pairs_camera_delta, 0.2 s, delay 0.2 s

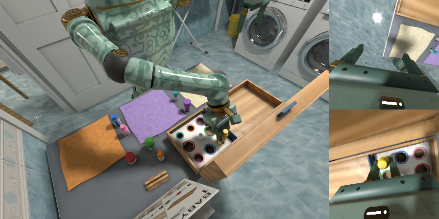R 220 96 570, 31 79 52, -83 49 -26, 27. L 373 -378 666, 8 58 81, -83 49 -27, 110. Base. Camera 1422, -8 -58 -81

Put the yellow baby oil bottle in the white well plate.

R: position x=+1 y=+3 z=+3 rotation rx=-0.2 ry=+0.1 rz=-0.1 grip=-26 | L: position x=+0 y=+0 z=+0 | base forward=+0 left=+0 turn_left=+0.0
